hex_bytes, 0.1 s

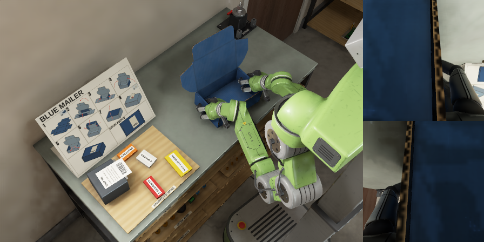R 288 1292 1078, -42 68 60, -82 1 -57, 4, tips 18 -9 144, 18 11 142, -18 11 143, -18 -8 144. L 94 1293 932, -44 70 57, -79 0 -61, 4, tips 19 9 143, 18 -11 142, -18 -12 143, -18 8 144. Base. Camera 1338, 0 83 55, 100 0 0

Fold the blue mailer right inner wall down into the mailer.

7FF805804800800800FFF80079983380086683380089984D80075985A807805818800800800FFF80085A83380078D84080077385A80089A85A800800800
